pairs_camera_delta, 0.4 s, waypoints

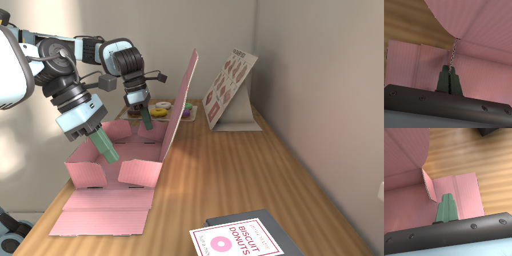R -163 57 564, 45 83 33, 3 35 -93, 0. L -137 -9 891, 25 91 34, 2 35 -94, 2. Base. Camera 368, 0 -94 -35

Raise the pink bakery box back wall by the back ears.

R: position x=-21 y=+66 z=-63 rotation rx=-0.5 ry=-5.8 rz=+16.4 | L: position x=-14 y=+19 z=+7 rotation rx=+0.3 ry=+4.8 rz=-13.0 grip=-2 | base forward=+0 left=+0 turn_left=+0.0
